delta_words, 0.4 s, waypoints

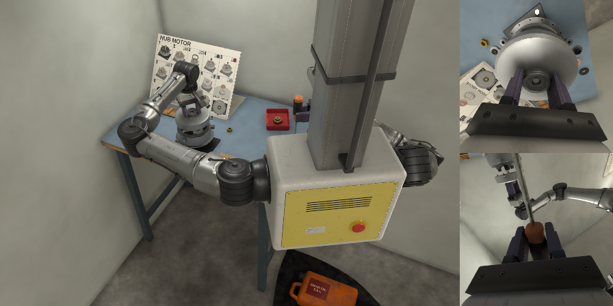R 209 914 1141, -99 0 -11, 11 0 -99, 31. L -188 945 1221, 0 100 0, -93 0 -38, 44. Base. Camera 1922, -3 69 72, 100 4 0

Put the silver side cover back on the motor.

R up 1 tipaway 0 close 6 L down 7 close 10 B500500500
